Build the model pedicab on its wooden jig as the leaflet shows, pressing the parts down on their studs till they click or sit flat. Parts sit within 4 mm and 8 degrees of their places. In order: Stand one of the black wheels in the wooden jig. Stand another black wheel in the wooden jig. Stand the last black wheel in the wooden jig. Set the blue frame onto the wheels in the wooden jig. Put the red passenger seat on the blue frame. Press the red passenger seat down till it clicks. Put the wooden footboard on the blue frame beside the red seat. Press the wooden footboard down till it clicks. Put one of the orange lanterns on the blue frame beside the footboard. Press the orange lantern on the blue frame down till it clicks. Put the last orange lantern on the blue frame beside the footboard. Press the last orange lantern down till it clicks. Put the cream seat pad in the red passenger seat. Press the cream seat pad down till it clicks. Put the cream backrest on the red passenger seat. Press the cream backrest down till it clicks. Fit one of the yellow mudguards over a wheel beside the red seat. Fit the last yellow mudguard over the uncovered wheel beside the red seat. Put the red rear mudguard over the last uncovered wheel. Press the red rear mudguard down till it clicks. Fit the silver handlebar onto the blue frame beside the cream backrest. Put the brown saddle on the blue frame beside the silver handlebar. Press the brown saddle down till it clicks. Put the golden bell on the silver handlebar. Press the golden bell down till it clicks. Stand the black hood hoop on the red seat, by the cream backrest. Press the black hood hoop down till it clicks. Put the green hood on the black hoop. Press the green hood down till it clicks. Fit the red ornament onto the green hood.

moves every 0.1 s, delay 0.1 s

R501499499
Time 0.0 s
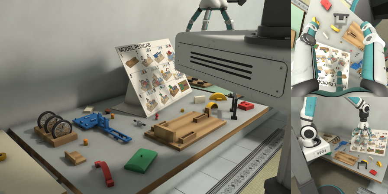C518 R561520494500600500408500460158t500410647i585472647m553573647r447573647l415472647e570399410

Ri502499499l498499499
Ri510497495l490497495
Ri519494489l481494489
Ri518494489l482494489
Ri516495489l484495489
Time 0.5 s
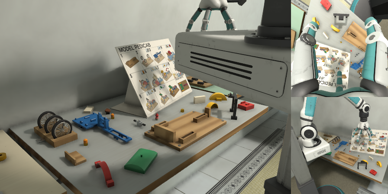C518 R561520494500600500408500460158t500410647i598468640m553573647r447573647l402468640e570399410

Ri512496491l488496491
hold
hold
R500498499
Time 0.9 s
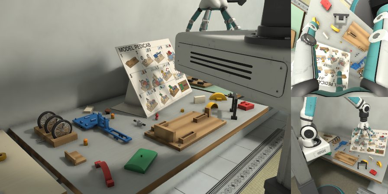C518 R561520494500600500408500460158t500410647i612463629m553573647r447573647l388463629e570399410

R496488497500502500500t500504500m498497500r502497500
R489480493500504500500t500507500m496494500r504494500
R475486486500507500500t500510500m494492500r506492500
R461498480500510500500t500510500m494492500r506492500
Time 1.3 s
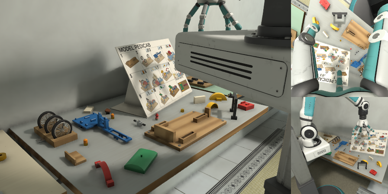C518 R557514492500600500407500464153t500416647i613463629m550568647r450568647l387463629e570398407

R454507478500512500500t500509500m494492500r506492500
R454512477500512501500t500507500m494491500r506491500
R455515477500512501500t500505500m494491500r506491500
R455516477500512501500t500505500m494491500r506491500
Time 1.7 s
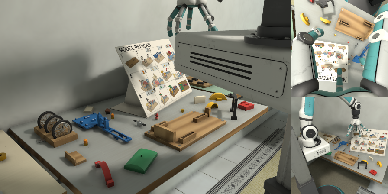C518 R537518482500600500402500481128t500427647i613463629m542558647r458558647l387463629e566398403

R455516477500512501500t500506500m494491500r507491500
R455516477500511501500t500507500m493491500r507491500
R455516477500511501500t500508500m493491500r507491500
R456515477500512501500t500508500m493491500r507491500
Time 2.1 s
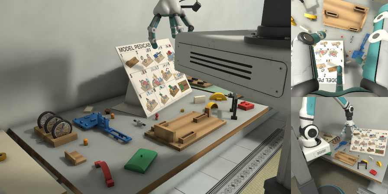C518 R517526473501600500400501499106t500434647i613463629m535547647r466547647l387463629e559399404

R456515478500512501500t500508500m493491500r507491500
R455516478500512501500t500508500m493491500r507491500
R455516477500512501500t500509500m493490500r507490500
R456515477499512501500t500510500m493490500r507490500
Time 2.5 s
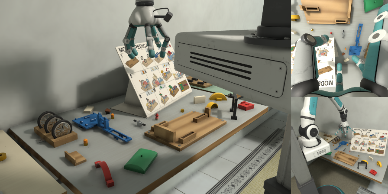C518 R497533463501600501401501517081t500444647i613463629m527537647r474537647l387463629e549402407

R456515478499512501500t500510500m493490500r507490500
R456516478500512501500t500511500m493490500r507490500
R455516477500511501500t500511499m493490499r507490499
R455516477500511501500t500511499m493490499r507490499
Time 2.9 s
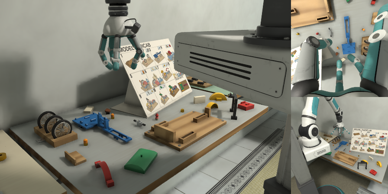C518 R477540453501600500406501535054t500457647i613463629m518525647r482525647l387463629e537407408

R456515478500512501500t500511500m496495500r504495500
R456515478500512501500t500511500m497496500r503496500
R456516477500512501500t500511500m497496500r503496500
R456517477500512501500t500511500
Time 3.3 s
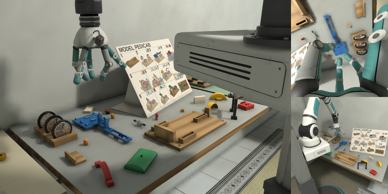C518 R456548444501600500414500551033t500471647i613463629m513518647r487518647l387463629e524415408

R457519478500512501500t500504498m497496498r503496498
R460521480500511501500t500515492i497501502m491487492r509487492l503501502
R467523484500510501500t500502500i500501500m500500501r499500500l500501500
R476523488500508501500t500502499i500501500m499498499r501498499l500501500
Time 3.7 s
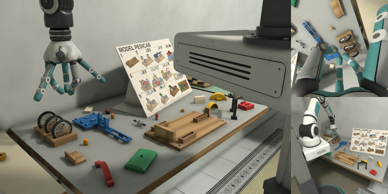C518 R438557435501600500424500565010t500484642i611464631m507509643r493509643l389464631e511426406

R487522493500505501500t500509495i496501503m495494495r505494495l503501503
R496519497500503501500t500498502i501499499m502504501r498504502l499499499
R500510499t500499501i500499500m500501500r500501500l500499500
Rt500504498i497501503m496496497r504497497l503501502
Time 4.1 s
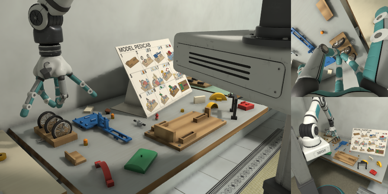C518 R432566432501600500429500571010t500486643i611464631m508510643r492510643l389464631e503434406

Rt500497503i501500499m503504503r497504503l499500499
hold
hold
Ri502499498l498499498
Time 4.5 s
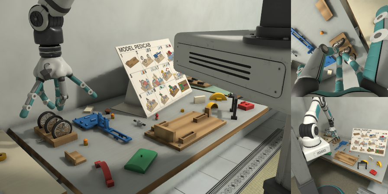C518 R432566432500600500429500571018t500483646i611464630m510513646r490513646l389464630e503435406

R502498500t500499500
R503498499r500501500
hold
hold
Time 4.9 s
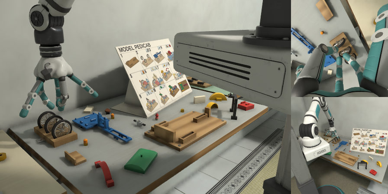C518 R433566432500600500429500571021t500481647i613463629m511514647r489515647l387463629e503434406

hold
R502508503
R503517505500501500500
R503520504
R502518501
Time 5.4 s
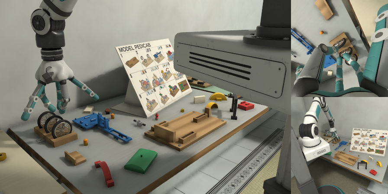C518 R433570433500600500430500571021t500481647i613463629m511515647r489515647l387463629e502437407

R502516500
R501513500
R501510500
R501506499
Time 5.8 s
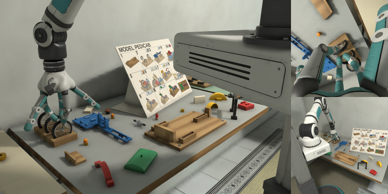C518 R433578434500600500430500571021t500481647i613463629m511515647r489515647l387463629e500442408

hold
hold
hold
Rt500503500m497497500r502497500
Rt500505500m497496500r503496500
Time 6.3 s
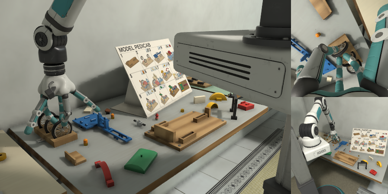C518 R433579434500600500430500571021t500481647i613463629m511515647r489515647l387463629e499443408

Rt500505500m496496500r503496500
Rt500505500m496495500r504495500
Rt500505500m496495500r504495500
Rt500505500m496495499r504495499
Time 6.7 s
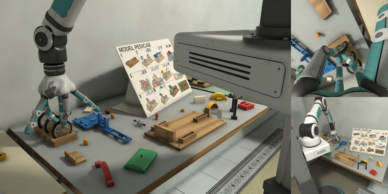C518 R433579434500600500430500571011t500487647i613463629m508511647r492511647l387463629e499443408

Rt500501499m498498498r503496499
Rt500512492i498501502m492490492r507490492l503501502
Rt500523483i495502505m487482485r513482485l506502505
Rt500530476i494502505m483477478r517477478l506502505
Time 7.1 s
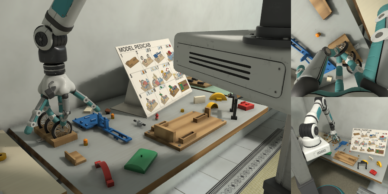C518 R433579434500600500430500571006t500488647i612463629m506508647r493508648l388464630e499443408

R501499500i494502505m483477479r517478479l506502505
Rt500528478i494502505r516479480l506502505
Ri494502505m484478480l506502504
Ri494502504l506502504
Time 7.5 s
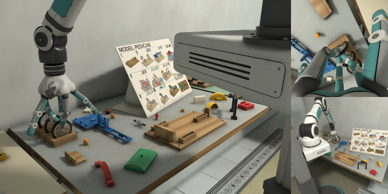C518 R433580434500600500430500571003t500490646i606466635m505508646r494508646l395466635e499443408

Ri494502504l506502504
R502492499i495502503l507502504
R502479499i494502504l506502504
R508470501499500500500i494502503l506502503
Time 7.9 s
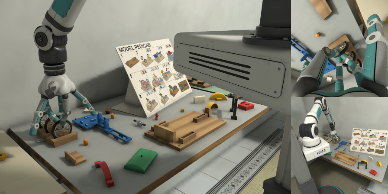C518 R433579434500600500430500571003t500490646i599468640m505508646r494508646l402468640e500442408

R520467505498500499500l505502503
R534472508498500498500i497501501l505502503
R543481510498500498500i496501502
R548489511498500498500
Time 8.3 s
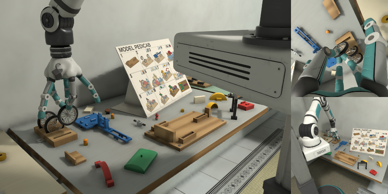C518 R441566436501600498430502571003t500490646i592470644m505508646r494508646l409470644e507431408

R550493512498500497500
R551495511497500497500
R551496511497499497500
R550496512498499497500
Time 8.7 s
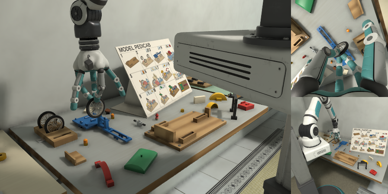C518 R462563441504600495430507571003t500490646i589471645m505508646r494508646l411471645e517422412

R550496512498500497500
R551496512498500497500
R551497511498500497500
R550500511498500498500
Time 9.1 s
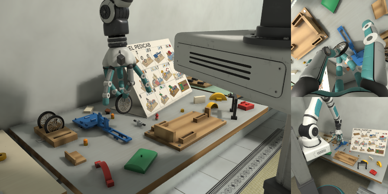C518 R484562446508599491430512570003t500490646i589471645m505508646r494508646l411471645e526416415

R549503512498500498500
R543508510498500497500
R533514507498500497500
R521518504
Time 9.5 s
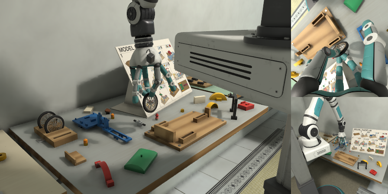C518 R504563451511599488430516570003t500490646i589471645m505508646r494508646l411471645e534414420

R509519502
R503514500
hold
R501500499
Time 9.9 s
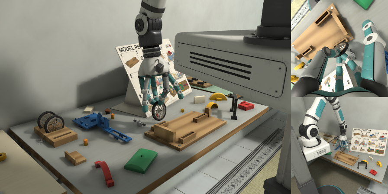C518 R510571452513598487430518569003t500490646i589471645m505508646r494508646l411471645e533419426

Rt500528478m485477480
hold
R501501500
R501505500
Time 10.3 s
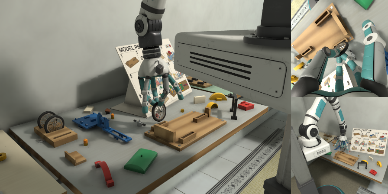C518 R510571452513598487430518569003t500490646i589471645m506507646r494508646l411471645e532419426

R501506500
R501505500
R501503501
R499501502
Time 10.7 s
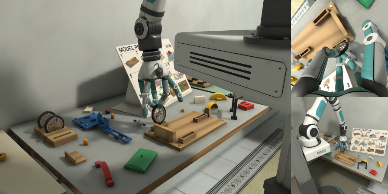C518 R509574452513598487430518569003t500490646i589471645m506507646r494508646l411471645e531420427

R500500500502500502500
R504500496506500506500
R508500493509500509500
R509501492510500511500
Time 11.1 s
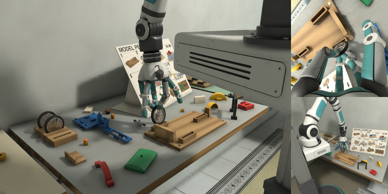C518 R509575452509599491430513570003t500490645i589471645m506508646r494508646l411471645e532419426

R507501494508500508500
R504500497504500504500
hold
hold
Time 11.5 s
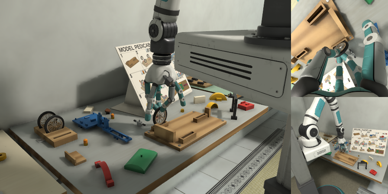C518 R511575450498600502429497571003t500490646i589471645m506507646r494508646l411471645e535416424

R502502499
R502504499
R501505500
R501504500
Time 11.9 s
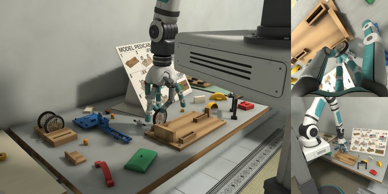C518 R512576450498600501429497571003t500490646i589471645m506507646r494508646l411471645e534417425

R501502499
hold
hold
hold
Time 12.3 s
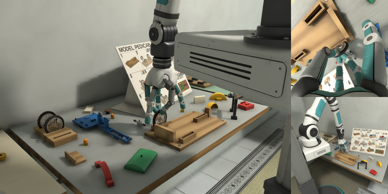C518 R512578450498600501429497571003t500490646i589471645m506508646r494508646l411471645e533418426

Rt500515490m492487491r508489491
Rt500500499m500499500r500499500
Rt500499500m500501500r500501500
Rm500501500
Rt500500499m500500499r500501499
Rm501500499
Rt500497499m502502499r498502499
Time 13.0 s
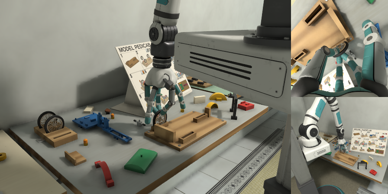C518 R512578450498600501429497571009t500487646i589471645m507509647r493510647l411471645e534418426

Rt500496500
Rt500497500m501502500
Rt500499501i511497494m502503501r498503501l489496494
R501498500i513496492l487496492
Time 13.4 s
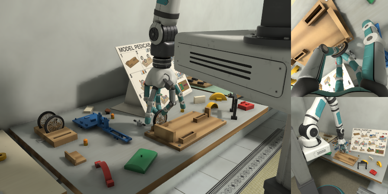C518 R512578450498600501429497571014t500484646i589471645m509511646r491511646l411471645e534418426

R501496500i516495489m501502500l484495489
R501495500i512496491r500501500l488496491
Ri511496492l489496492
Rt500499500i508497494l493497494
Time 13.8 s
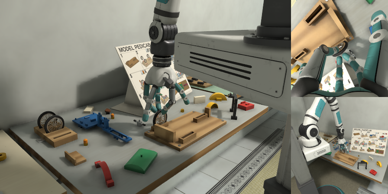C518 R511576450498600501429497571017t500484646i606466634m510513646r490513647l393466634e534417425

hold
Rl498499498
R502496499t500498500m501502500r499502500
R502489499
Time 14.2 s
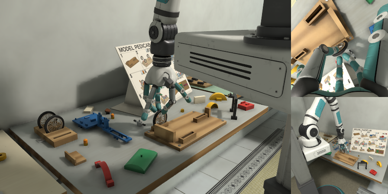C518 R511576450498600501429497571018t500483646i613463629m510514646r490514647l388463629e534417425

R501482499
R501477499
R493473499
R478471498
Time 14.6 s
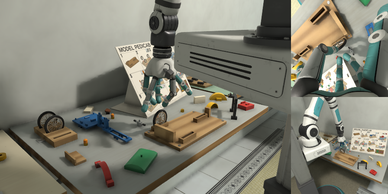C518 R511568450498600502429497571021t500481646i613463629m511515646r489515647l387463629e538412421

R463476496
R452485496499500499500
R447493495
R446498495
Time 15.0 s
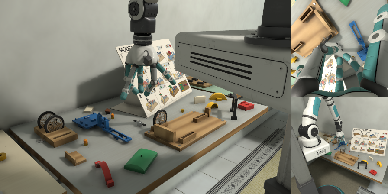C518 R494560448499600501429498571022t500481646i613463629m511515646r489515647l387463629e536410413

R447500495
R447501495
R446501494
R446500494500500500500
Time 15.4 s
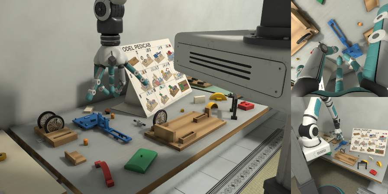C518 R470560446499600501429499571022t500481646i613463629m511515646r489515647l387463629e525416412

R446500495
R447501495
R447503495
R447505495
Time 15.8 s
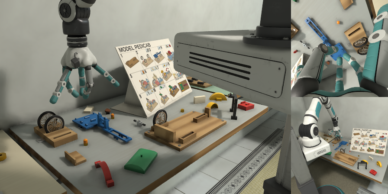C518 R445561444500600501429499571022t500481646i613463629m511515646r489515647l387463629e513426411

R452509495499500500500
R461513496
R474517498
R488518498
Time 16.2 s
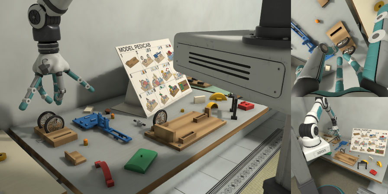C518 R426566443501600500429501571022t500481646i613463629m511515646r489515647l387463629e502440411

R498514499
R501506500
R501500500
hold
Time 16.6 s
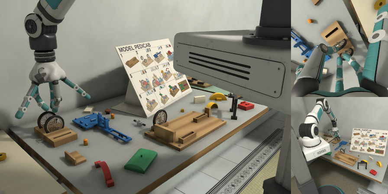C518 R424571443500600500429500571022t500481646i613463629m511515646r489515647l387463629e499446411

hold
R502506500
R502513501
R502516501
R501514500
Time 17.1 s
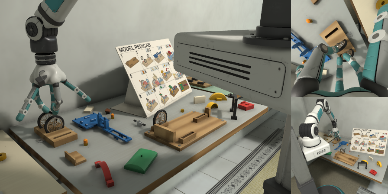C518 R424574443500600500429500571022t500481646i613463629m511515646r489515647l387463629e498448412

R501509499
R502506499
hold
hold
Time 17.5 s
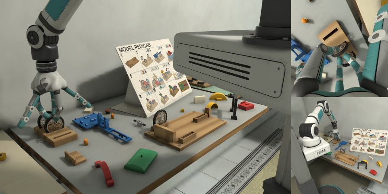C518 R424579443500600500429500571022t500481646i613463629m511515646r489515647l387463629e497452412

hold
Rt500503500m498497500r502497500
Rt500504500m498496500r503496500
Rt500504500m497496500r503496500
Rt500504500m497496500r503495500
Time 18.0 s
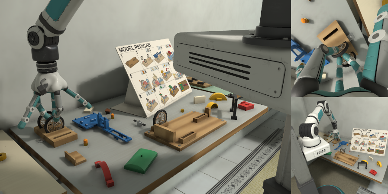C518 R424580443500600500429500571017t500484646i613463629m510514647r491514647l387463629e497452412

Rt500504500m497496500r503495500
Rt500504500m497496500r503495500
Rt500505500m497496500r504495499
R501499500t500501499m499499499r502498498
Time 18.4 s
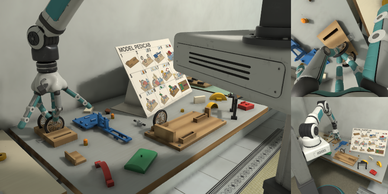C518 R424580443500600500429500571008t500488647i613463629m507510647r493509648l387463629e497452412

Rt500512492i498501501m493491493r508490492l503501503
Rt500523483i496502504m487482485r514482484l506502505
Rt500529476i494502505m483478479r517477478l506502505
Rt500528478i494502505r516477479l506502505
